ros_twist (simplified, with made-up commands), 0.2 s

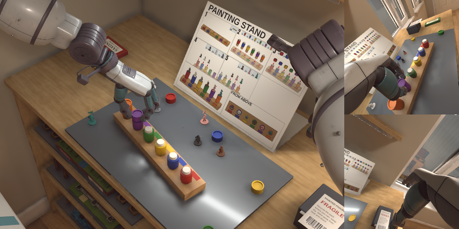R 703 -207 401, 12 1 -99, 99 -10 12, 119, tips 21 -14 152, 30 130 154, 6 130 155. L 576 299 100, 1 1 -100, -73 69 0, 22, tips 22 -37 153, 34 -79 154, 9 -80 154. Camera 55 -473 997, 46 55 -70, 76 -65 0

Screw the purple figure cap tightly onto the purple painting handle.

right_twist: {linear: {x: 0.000, y: 0.000, z: 0.000}, angular: {x: 0.00, y: 0.00, z: 0.00}}
right_gripper: {position: 0.119}
right_thumb: {thumb_x: 0.000, thumb_y: 0.000, thumb_z: 0.000}
right_index: {index_x: 0.000, index_y: 0.000, index_z: 0.000}
right_middle: {middle_x: 0.000, middle_y: 0.000, middle_z: 0.000}
left_twist: {linear: {x: 0.004, y: 0.006, z: -0.004}, angular: {x: 0.01, y: 0.02, z: -0.66}}
left_gripper: {position: 0.008}
left_thumb: {thumb_x: 0.000, thumb_y: 0.000, thumb_z: 0.000}
left_index: {index_x: 0.000, index_y: 0.000, index_z: 0.000}
left_middle: {middle_x: 0.000, middle_y: 0.000, middle_z: 0.000}
